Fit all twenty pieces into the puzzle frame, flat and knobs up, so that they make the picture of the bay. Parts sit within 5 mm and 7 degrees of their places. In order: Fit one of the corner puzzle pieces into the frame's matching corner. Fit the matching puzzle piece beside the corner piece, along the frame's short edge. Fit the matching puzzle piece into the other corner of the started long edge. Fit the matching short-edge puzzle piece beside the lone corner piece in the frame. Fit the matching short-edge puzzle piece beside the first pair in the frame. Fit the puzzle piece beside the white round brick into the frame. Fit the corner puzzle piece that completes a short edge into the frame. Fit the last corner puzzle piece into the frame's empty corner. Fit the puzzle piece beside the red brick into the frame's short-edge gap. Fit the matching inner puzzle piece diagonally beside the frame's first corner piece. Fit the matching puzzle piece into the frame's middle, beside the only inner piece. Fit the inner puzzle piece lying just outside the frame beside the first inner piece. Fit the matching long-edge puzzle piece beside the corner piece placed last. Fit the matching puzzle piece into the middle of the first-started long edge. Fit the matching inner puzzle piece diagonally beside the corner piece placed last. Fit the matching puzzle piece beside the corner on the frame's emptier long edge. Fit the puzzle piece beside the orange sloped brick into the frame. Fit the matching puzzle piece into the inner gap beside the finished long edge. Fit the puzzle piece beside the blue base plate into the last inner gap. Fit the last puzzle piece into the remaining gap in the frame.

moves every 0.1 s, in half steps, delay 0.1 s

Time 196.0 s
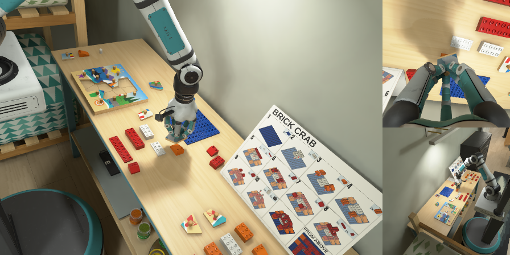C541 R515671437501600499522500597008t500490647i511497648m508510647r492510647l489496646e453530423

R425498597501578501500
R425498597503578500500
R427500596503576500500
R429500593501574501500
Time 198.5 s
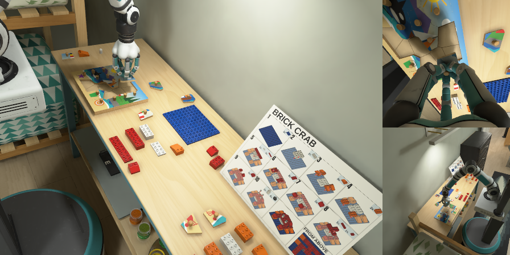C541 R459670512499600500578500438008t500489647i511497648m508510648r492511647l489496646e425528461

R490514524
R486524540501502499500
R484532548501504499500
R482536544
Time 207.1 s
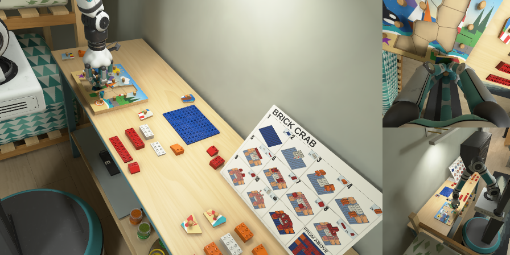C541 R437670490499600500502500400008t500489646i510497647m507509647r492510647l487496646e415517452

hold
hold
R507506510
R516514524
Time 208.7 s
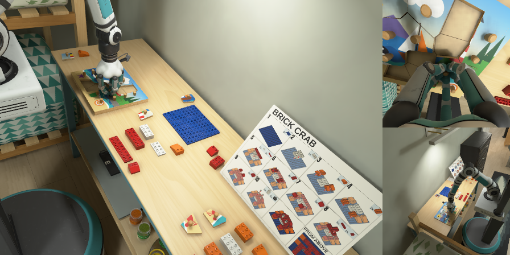C541 R445687501500600500501500400008t500489646i510497647m506509647r492510647l487496646e424533466

R500502494
hold
Rt500511493m490488491
hold
Rt500509495i488502493m493491494r507489493l511504494
Rt500503499i496501498m497497498r502496498l504502498
R500500497t500499500i501500500m500500499r500501500l499500500
Rm500501500
Rm500501499r500501499
Rt500499500i500500499m501501500r500501500l500500499
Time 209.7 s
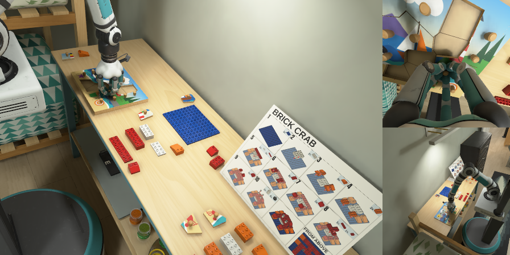C541 R445687501500600500501500400011t500487647i512497647m507511647r491512647l485495647e424532465

Rt500497500i503499500m502502500r498502500l497499500
R500500497t500493500i509497499m504505500r496505500l493498500
Rt500491500i511496500m506508500r495507500l490497500
R500496497t500490500i512496500m507509500r494509500l489497500
R500490497t500490500i511496500m508510500r493509500l489497500
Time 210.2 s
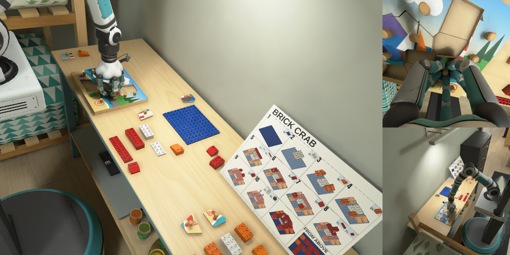C541 R445686501500600500501500400023t500480647i518494646m510515646r488516647l480493646e424532465

R500474497t500492500i508497500m507510500r495507500
R501456493m506508500l496499500
R508446480500504500500m502503500l500499500
R521448461500510500500m500500501
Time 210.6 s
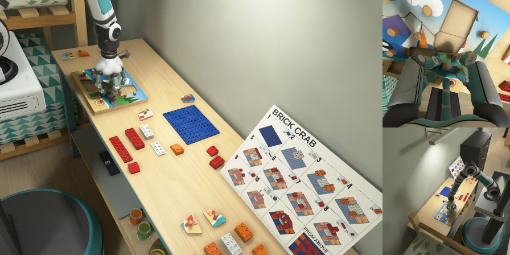C541 R446679500500600500500500400047t500469647i529490647m519526646r482525647l470491646e422526460

R536466434500516500500
R548484407500522500500m499499500
R558496392500526500500
R560500386500528500500
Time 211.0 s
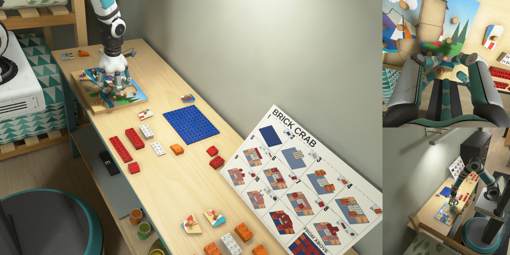C541 R454672484500600500487500401047t500469647i530490647m519526647r481525647l470490646e426520448

R562502384500528500500
R562502384499526499500
R562502384499526499500
R560502383499528499500
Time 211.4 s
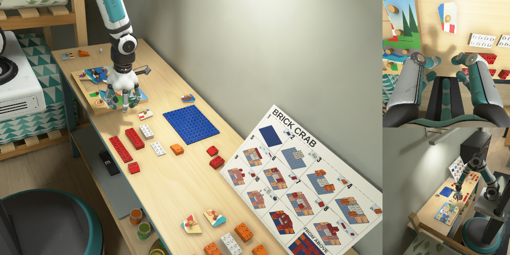C541 R466672462499600501469500405047t500469647i530490647m518525646r481525647l471490646e432519438

R562502382499528499500
R563502383499528499500
R563502383499528499500
R563502383497528500500
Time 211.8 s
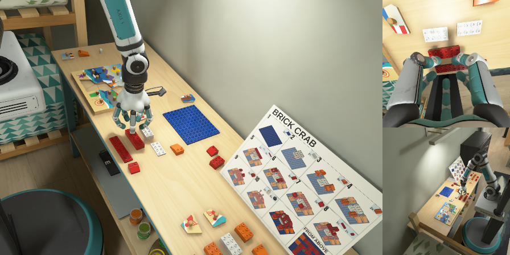C541 R479672437500600501450501413047t500469647i530490647m518525646r481525647l471490646e439519424

R563502383497528500500
R565502384499528499500
R562502384499528499500
R562502384499528499500
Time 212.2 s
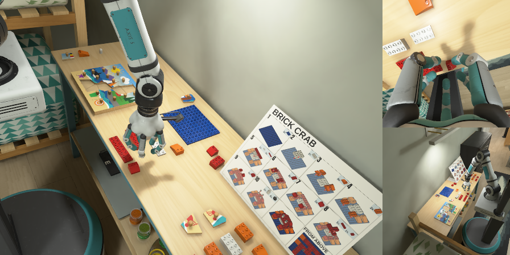C541 R492672412500600501433500426047t500469647i530490647m518525646r481525647l471490646e445521410

R562504384499526499500
R565504384499526499500
R563504386499528499500
R559506390497528500500
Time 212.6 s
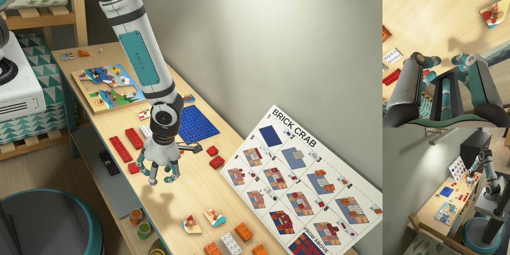C541 R506673387500600501419501441047t500469647i530490647m518525646r481525647l471490646e450527397

R549506403497524500500
R540506422499518499500
R525506452499512499500
R511506477
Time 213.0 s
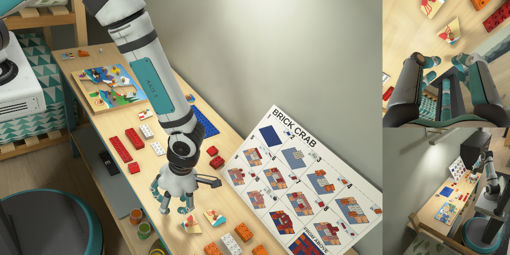C541 R517674366500600500410500456047t500469647i530490647m518525646r481525647l471490646e455535386

R504502493
hold
hold
hold
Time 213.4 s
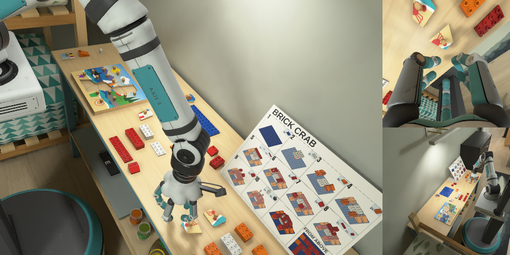C541 R519674363500600500409500458047t500469647i530490647m518525646r481525647l471490646e456536385

hold
hold
R496500504
hold
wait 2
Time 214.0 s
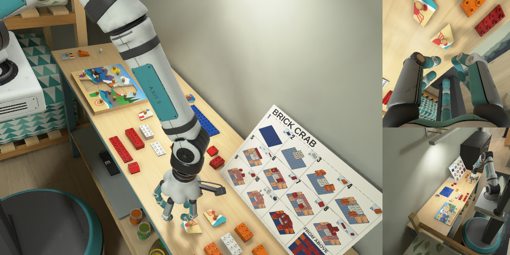C541 R518674363500600500409500458047t500469647i530490647m518525646r481525647l471490646e456536385

R511506500t500504500i497501500m499498500r502497500l502501500
R528512497501498499500t500505500i495502500m497496500r503496500l504502500
R545524496501496499500t500505500r503496500
R551534496500496500500t500505500i495502500m497496500r503496500l504502500
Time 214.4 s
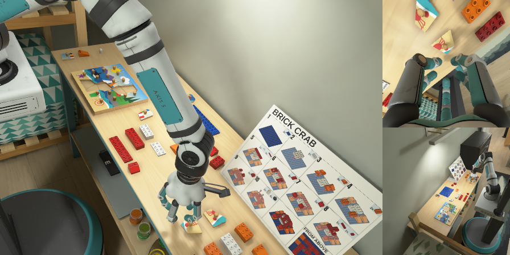C541 R523676363500600500409500458040t500473647i527491647m517523647r483523647l473491646e457538385

R541542498500496500500t500505500i495502500m497496500r503496500l504501500
R527542498500496500500t500505500i495502500m497496500r503496500l504501500
R511540500t500505500i495502500m497496500r503496500l504501500
R503534500t500505500i495501500m497496500r503496500l504501500
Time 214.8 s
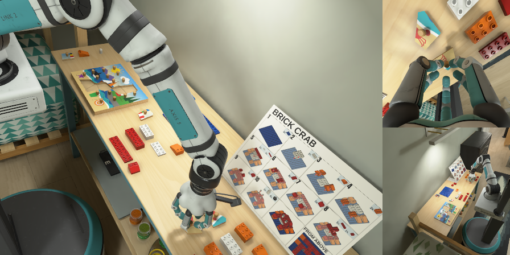C541 R531685362499600500411500455028t500479647i521493647m513519647r487518647l477493646e464549384

R497526500t500505500i494501500m497496500r503495500l504501500
R497516500t500505500i494502500m497496500r503495500l504502500
R497508500t500506500i494502500m497496500r504495500l504502500
Rt500506499i494502499m497495499r504495499l504502500
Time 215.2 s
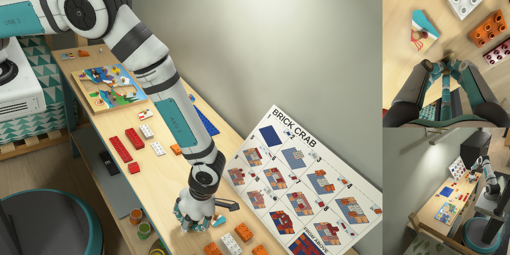C541 R531689362500600500411500455016t500485647i515495647m510514647r490513647l482494647e466553383

Rt500506499i494502499m497495499r504495499l505501500
Rt500501500i498500499m498497500r501499499l505501500
Rm500500499l505501500
Rt500500499m500500499l505502500
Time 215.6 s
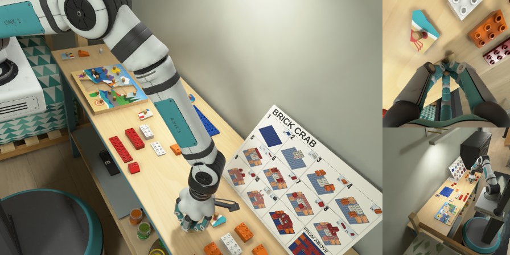C541 R531689362500600500411500455011t500488648i512496648m508512647r491511648l487496647e466553383

Rl506502499
Rt500503498i496501498m498497498r502497498l503501498
R497498500t500508496i490503494m494492495r506492495l508503494
R497484500t500511494i485505491m491488492r509488491l514504490
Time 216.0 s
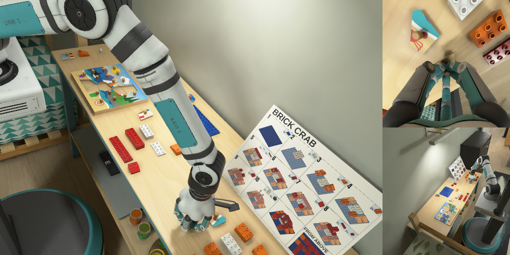C541 R531690362500600500411500455011t500488647i512496647m509512646r492511647l489496647e466553383

R499466501t500512493i484505490m490487491r510486490l516505489
R494446506500496500500t500511494i485505491l515504491
R488432516500490500500
R472438540500476500500r510487491
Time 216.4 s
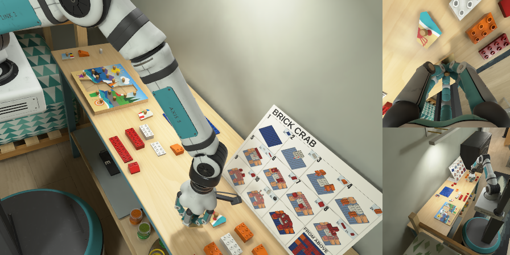C541 R531681363500600500412500453008t500490646i511496646m508511646r492510646l489497646e464548384

R457454564500462500500
R441476587500446500500
R429490604500436500500
R425498611500432500500
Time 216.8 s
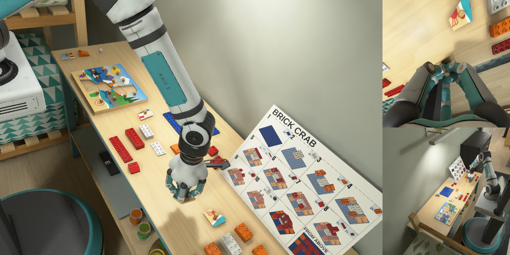C541 R521672379500600500432500427008t500490646i511496646m508511646r492510646l489497646e457535392

R424500613501430501500
R423500612501430501500
R424500613500430500500
R425500611500430500500
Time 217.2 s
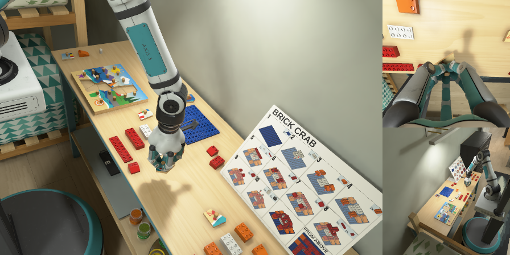C541 R505672403500600500477500403008t500490646i511496646m508511646r492510646l489497646e450526404

R425500611501430501500
R425498611501432501500
R425500611501432501500
R425500611501430501500
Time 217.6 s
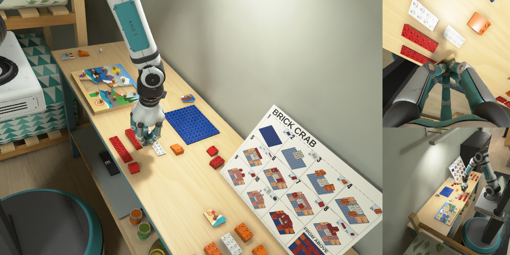C541 R489671428500600499529499404008t500490646i511496646m508511646r492510646l489497646e443521417

R425500611501430501500
R425498611501430501500
R425500611501432501500
R427500613501432501500t499511493m490489491r510487490l515503491
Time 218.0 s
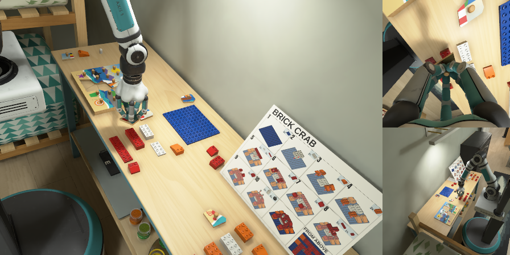C541 R473671452500600499574499432008t500490646i511496646m508511646r492510646l489497646e435518431

R427500613501430501500
R427500613501430501500
R427500613501432501500
R427498613501432501500
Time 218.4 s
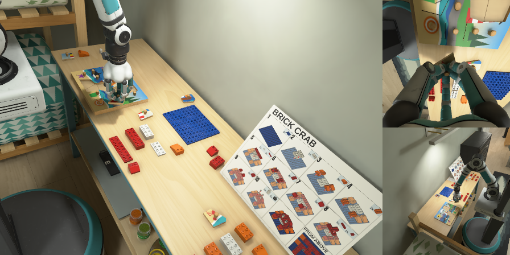C541 R457671477501600499598499478008t500490646i511496646m508511646r492510646l489497646e426518444

R427498613503430503500
R428500611503430503500
R431500609501434501500t499512494l514503492
R439500597501442501500
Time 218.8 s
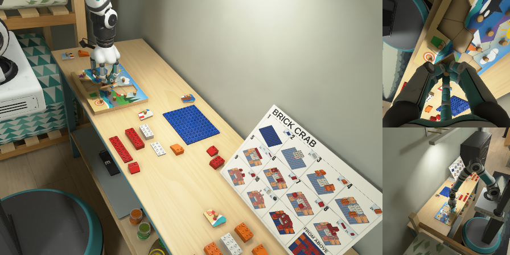C541 R441670501500600499595500530008t500490646i511496646m508511646r492510646l489497646e417521455

R450498577501452501500
R468500547501470501500
R486500523503486500500
R496502507
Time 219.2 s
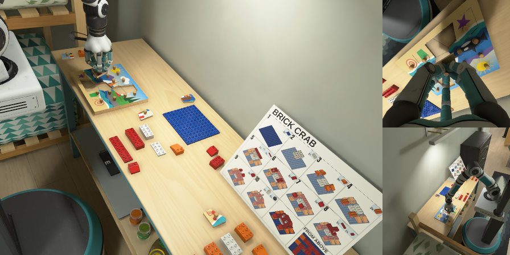C541 R432670516500600499582500557008t500490647i511496646m507511646r492510646l489497647e411524463

R499500501
hold
R500500497t499512492i486505491
hold
hold
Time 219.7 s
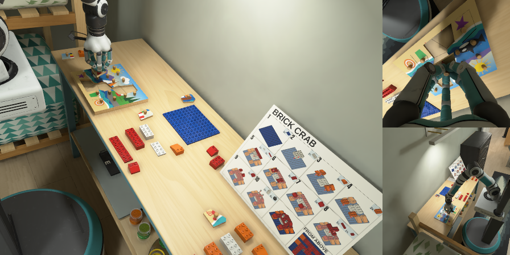C541 R431670516500600500582500558008t500490647i511496646m507511646r492510646l489497647e411524463

R501502496
R503502494
hold
R500500497t499512493
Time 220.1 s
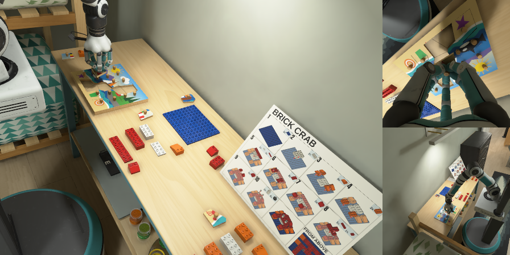C541 R432670516500600500582500558008t500490646i511496646m507511646r492510646l489497647e411524463

hold
R499500499500498500500t499512493
R491504497t499512493m491489492r511487490
R482510496500500500500t499512493
R466520495t499512493
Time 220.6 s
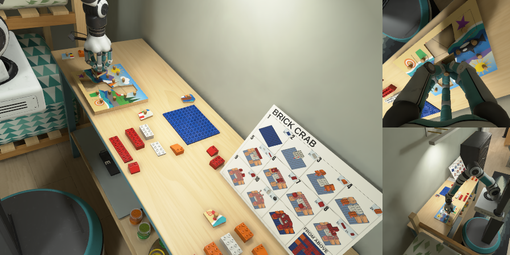C541 R431670516500600500581500558008t500490646i511496646m508511646r492510646l489497647e411524463

R453530494500502500500t499512493
R450536494t499512493
R460538495t498512493l513502493
R474536495t498512493
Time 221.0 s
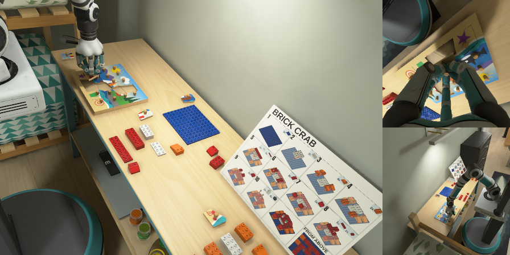C541 R422676515500600500582500558008t500490646i511496646m508511646r492510646l489497647e407526467

R490532496t498512493
R497524497t498512493
R500518497t498512493
R499514499t498512493
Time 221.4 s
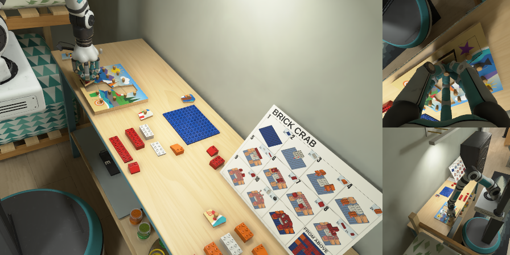C541 R419683515500600500582500558008t500490646i511496646m508511646r492510646l489497647e407530471

R500512500t498512493
R499512499t498513493
R499512499t498513493i486505492
R497510500t498513493
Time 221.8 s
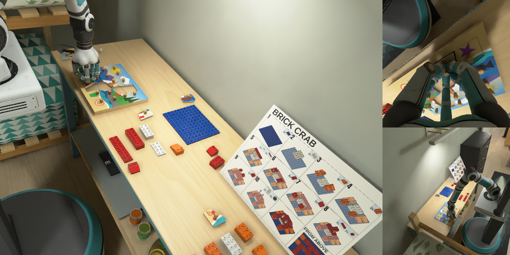C541 R419685515500600500582500558008t500490646i511496646m508511646r492510646l489497647e407532473

R497508500t498513492
R496504499t498513492i486505491
Rt498513492
R499502499t498512492
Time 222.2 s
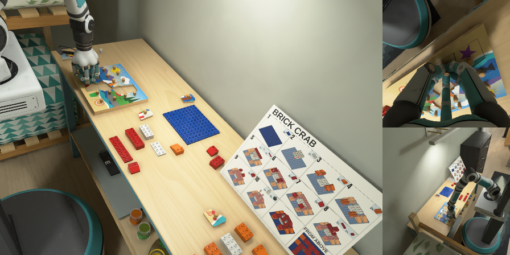C541 R418687515500600500582500558008t500490647i511496647m508511646r492510646l489497647e407533474

Rt498512492
Rt498513492
Rt499507496i493502496m495494496r506493495l507501496
R500500497t500500501i499500500m500499500r500499500l501500500
Rt500499500i501500500m500501500r500501500l499500500
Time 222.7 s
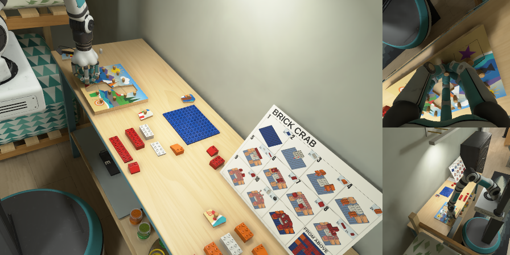C541 R418687516500600500582500558009t500490646i511496647m508511646r492511647l489497647e407533474

R500500497m500501500
Rt500500499i501500499m500501499r500500499l499500499
Rt500499499r499501499
Rt500495499i505498499m503504499r497504499l495498499
Rt500490500i508497500m505507500r495508500l492497500
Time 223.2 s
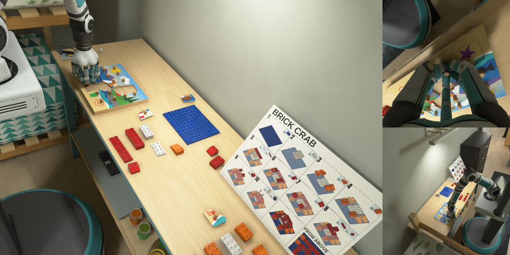C541 R418687515500600500582500558013t500488646i513496647m509513646r491512647l487496647e407533474

R499498499t500488500i510497500m507509500r494509500l490496500
R499494499t500489501i511497501m507509501r494509501l489496501
R500482497t500490501i510497501m507509501r494508501l490496501
R501464499m504505500r496505500l493498500
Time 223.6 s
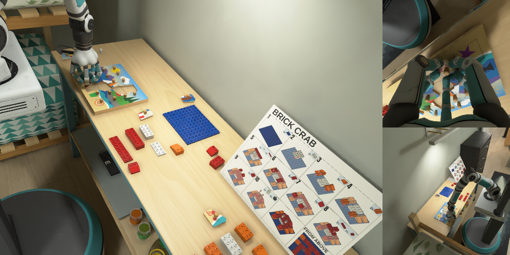C541 R418686516500600500582500558035t500475646i523493646m515521646r485521646l477493646e407533473

R494450509t500497500m502502500r499502500l496499500
R486444526500502500500m500500501
R474454550500504500500m499499500
R460474578500506500500
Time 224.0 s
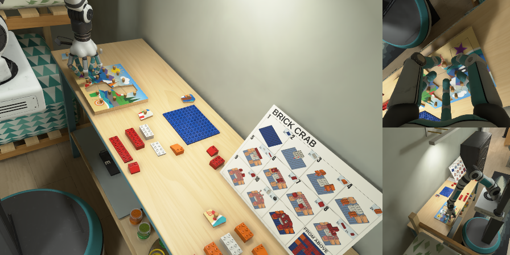C541 R417676518500600500582500557047t500469647i529491647m519526647r482525647l471491647e404527468

R451492600500506500500
R444500610500506500500
R444502613501506501500
R444504613501508501500
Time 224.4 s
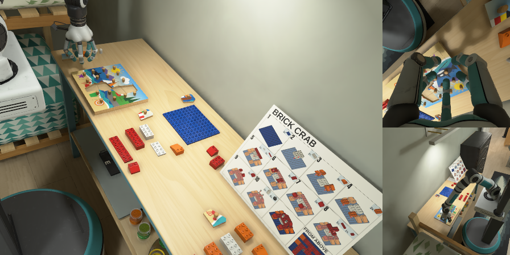C541 R406673542501600499585500553046t500469647i529491647m518525646r482525647l470491647e397536478

R449506601
R456506586503504500500
R468506561503504500500
R481504534
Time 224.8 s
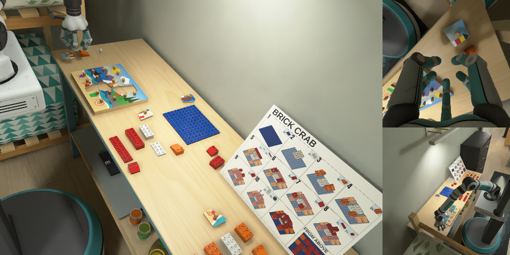C541 R396674561500600499587500550046t500469647i529491647m518525646r482525647l470491647e393545484

R493502513
hold
hold
hold
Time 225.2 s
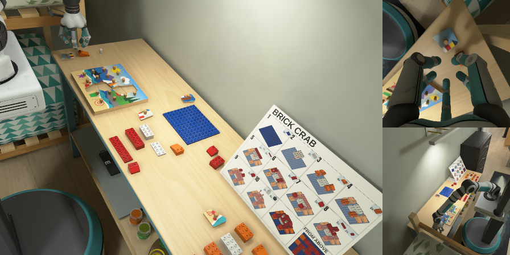C541 R394674566500600500587500549046t500469647i529491647m518525646r482525647l470491647e392549486

R484506499t500504500i495501500m498498501r502497500l504501500
R469512500t500506500i494502500m498496501r503496500l505501500
R455524504i494502499m497496500r503496500l505502500
R449534504t500506500i494502500m496495500r503495500l505502500
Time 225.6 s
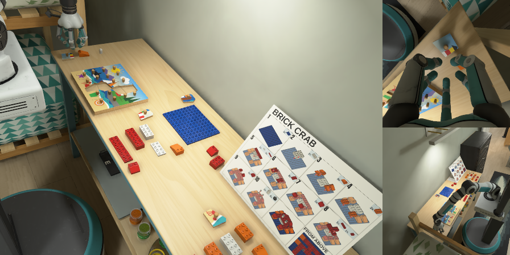C541 R388677567500600500587500549038t500474647i524492647m516522647r484522647l474492647e389551488

R458542501t500506500i494502500m496495500r503495500l505502500
R472542500t500506500i495502500m497495500r503495500l505502500
R487540499t500506500i494502500m496495500r503495500l506502500
R496534499t500506500i494502500m496495500r504495500l506502500
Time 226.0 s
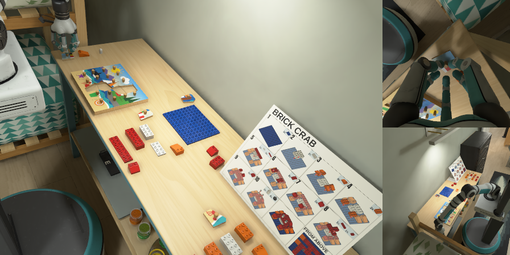C541 R382685568500600500587500549025t500481647i519494647m513517647r487517647l479494647e386556490

R500524497t500506499i494502499m496495499r504495499l506502499
R500518497t500506499i493502499m496494499r504495499l506502499
Rt500505500i494502500m497495500r503495500l506502500
R500504497t500503500i495502500m497495500r502498500
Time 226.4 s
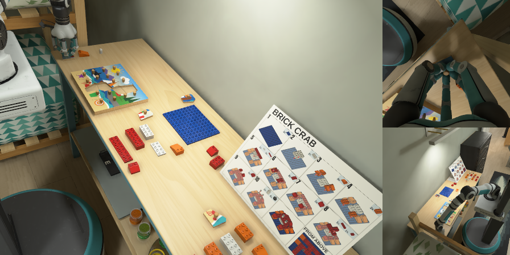C541 R382689568500600500587500549011t500488647i512496647m508512647r491512647l486496647e385560491

Rt500502499i496501498m498497498r502498498l502501498
Rt500506496i491503493m495493494r506493494l508502494
Rt500510494i486504490m491488490r509488491l513504491
Rt500511494i484505490m491487490r509487491l515505491
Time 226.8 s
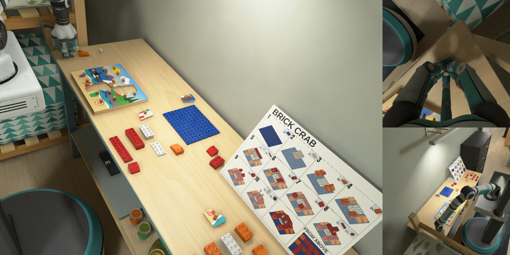C541 R382690568500600500587500549009t500489647i511497647m507510647r492511646l488496646e385560491

Rt500510494
Rl513505492
R500496497i485504490
R500482497
R500464497
